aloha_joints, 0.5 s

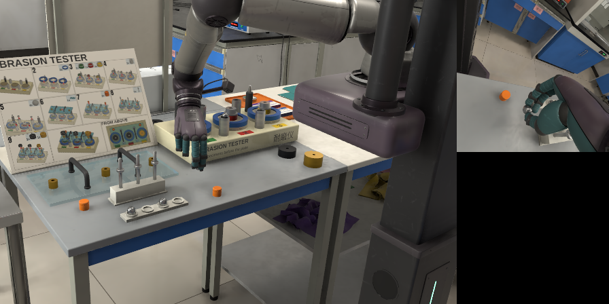R joints -64 82 -55 91 -97 -92 3, 370 244 75, -1 0 -100, -90 43 0, 8, tips 14 36 123, 24 62 126, 6 55 123, -9 41 57, -21 40 52. Torso joints 870. Base. Camera -577 876 584, 73 -56 -39, -59 -81 6
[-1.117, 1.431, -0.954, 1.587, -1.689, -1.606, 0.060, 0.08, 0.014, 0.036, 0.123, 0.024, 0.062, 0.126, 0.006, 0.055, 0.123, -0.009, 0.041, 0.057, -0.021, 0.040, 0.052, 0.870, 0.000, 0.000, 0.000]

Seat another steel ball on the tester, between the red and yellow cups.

[-0.856, 1.395, -1.022, 1.690, -1.622, -1.650, 0.117, 0.00, 0.018, 0.048, 0.120, 0.022, 0.052, 0.123, 0.006, 0.054, 0.122, -0.010, 0.042, 0.057, -0.021, 0.041, 0.052, 0.868, 0.000, 0.000, 0.000]
